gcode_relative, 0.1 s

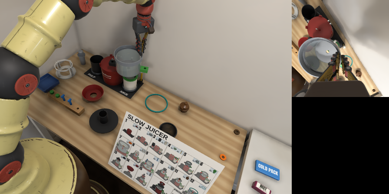R 771 -93 291, 1 0 -100, 76 -65 0, 6. Base. Camera 8 -369 904, 61 17 -78, 37 -92 9

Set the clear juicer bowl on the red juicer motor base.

G91 G1 X5.3 Y22.3 Z3.3 A-0.5 B0.0 C-3.5 S0.0
